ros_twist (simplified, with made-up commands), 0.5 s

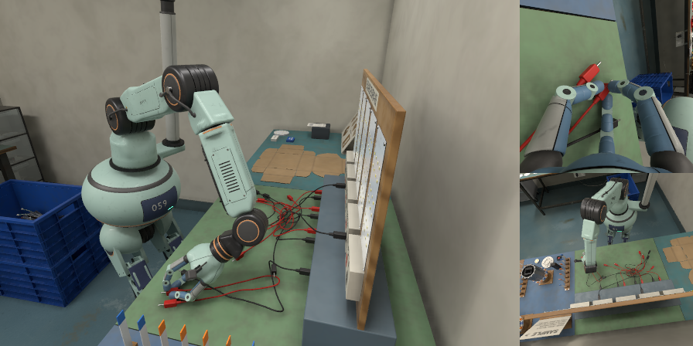R 380 -223 18, -58 -51 -64, -81 42 40, 11, tips 0 -13 146, 10 6 146, -13 9 147. Base. Camera 860 -543 556, -52 75 -40, 82 57 -1

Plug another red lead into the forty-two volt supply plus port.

twist: {linear: {x: 0.005, y: 0.004, z: 0.020}, angular: {x: 0.00, y: 0.00, z: 0.00}}
gripper: {position: 0.000}
thumb: {thumb_x: 0.000, thumb_y: 0.012, thumb_z: -0.005}
index: {index_x: -0.014, index_y: -0.008, index_z: -0.008}
middle: {middle_x: 0.013, middle_y: -0.011, middle_z: -0.009}
cmd_vel: {linear: {x: 0.000, y: 0.000}, angular: {z: 0.000}}
